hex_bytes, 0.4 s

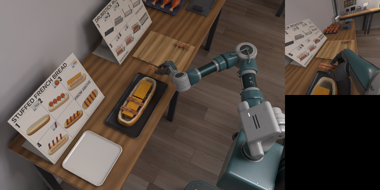R 109 1101 939, -68 64 35, 46 -1 89, 7, tips 15 32 124, 16 63 125, 7 45 63, -10 43 56, -22 41 51. Base. Camera 1212, 2 82 58, 100 -3 0

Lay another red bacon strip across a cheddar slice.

82A35F8697F98BA813FFF800800800800800800800800800800800800800800800800800800
